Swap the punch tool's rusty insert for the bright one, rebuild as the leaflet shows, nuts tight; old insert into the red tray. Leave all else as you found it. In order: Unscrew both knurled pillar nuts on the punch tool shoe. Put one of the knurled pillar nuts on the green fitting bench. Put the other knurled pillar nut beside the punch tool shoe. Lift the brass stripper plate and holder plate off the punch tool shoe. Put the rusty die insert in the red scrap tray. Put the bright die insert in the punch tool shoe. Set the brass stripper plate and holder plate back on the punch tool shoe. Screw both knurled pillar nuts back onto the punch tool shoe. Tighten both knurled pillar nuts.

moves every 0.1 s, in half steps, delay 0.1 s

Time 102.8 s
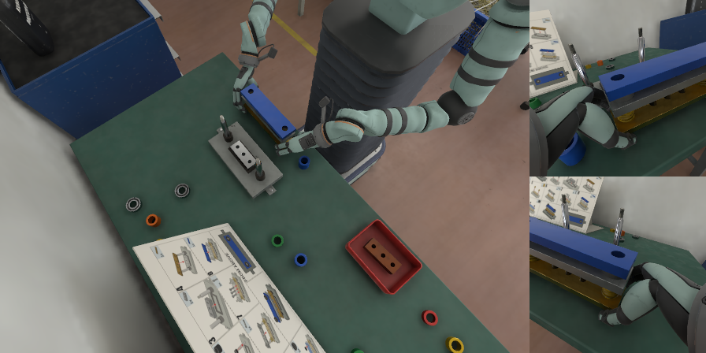C569 R483679382531583453422494438044t513512605i520572606m505565605e508641488 L510678346460582541580509560044t513489605i520430606m505434606e619650355

Rt500501500i500499500m500499500 Lt500497500i500503500m500501500
Rt500505499i500497500m500497499 Lt500492499i500505500m500503499
Rt500509499i499495500m500495499 Lt501489498i499506499m500505498
Rt500510499m500495499
Rt501511499i500495500m500493499 Lt501489499i499506500m500506499
Rt501511499 Li500506500
hold
Rt500509499m500496499
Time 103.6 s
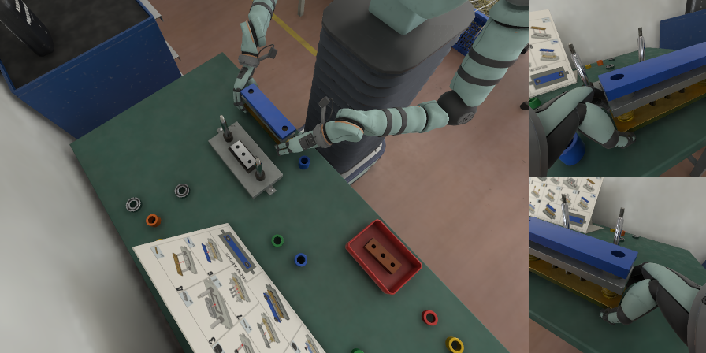C569 R483679381531583453422494438039t513514605i520569606m505562605e508641488 L510679346460582541580509560040t512487604i520432605m505436605e619650355

Rt500507499i500497500
R500494502
Rt500508499
Rt500509499
